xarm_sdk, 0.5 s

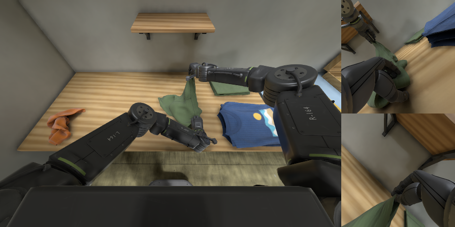R 744 -126 192, 42 7 -91, 89 16 42, 0, tips 8 35 104, 19 40 105, 4 48 106, -11 38 102, -24 40 92. L 472 -170 24, 41 -11 -90, -91 5 -42, 45, tips 13 -11 104, 18 -68 105, 3 -68 105, -11 -69 102, -23 -70 92. Base. Head 0 55. Camera 127 -2 642, 57 0 -82, 0 -100 0
right.set_servo_cartesian([743.8, -125.6, 191.8, 155.0, 0.0, 100.1])
right.set_gripper_position(0)
right.move_thumb(8.4, 35.4, 104.3)
right.move_index(19.0, 40.3, 104.9)
right.move_middle(4.3, 47.6, 105.9)
right.move_ring(-10.7, 38.5, 102.0)
right.move_little(-23.5, 39.9, 91.9)
left.set_servo_cartesian([471.8, -169.5, 24.0, -155.1, -4.4, -95.0])
left.set_gripper_position(470)
left.move_thumb(12.6, -10.7, 104.2)
left.move_index(17.8, -67.9, 105.4)
left.move_middle(3.2, -67.9, 105.1)
left.move_ring(-10.5, -69.2, 102.5)
left.move_little(-23.2, -70.0, 92.0)
base.move(0.0, 0.0, 0.0)
head.move(0.1, 55.1)

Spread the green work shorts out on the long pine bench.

right.set_servo_cartesian([743.9, -125.5, 191.9, 155.0, 0.0, 100.1])
right.move_thumb(16.2, 63.6, 90.1)
right.move_index(15.0, 24.5, 96.6)
right.move_middle(4.3, 37.7, 101.1)
right.move_ring(-10.6, 38.7, 101.8)
right.move_little(-23.5, 39.8, 91.9)
left.set_servo_cartesian([477.1, -169.3, 20.4, -155.1, -4.4, -95.0])
left.set_gripper_position(296)
left.move_thumb(12.7, -18.9, 104.2)
left.move_index(17.8, -58.5, 105.4)
left.move_middle(3.3, -58.6, 105.1)
left.move_ring(-10.5, -58.6, 102.5)
left.move_little(-23.2, -62.4, 92.0)
base.move(-0.2, -0.1, 0.0)
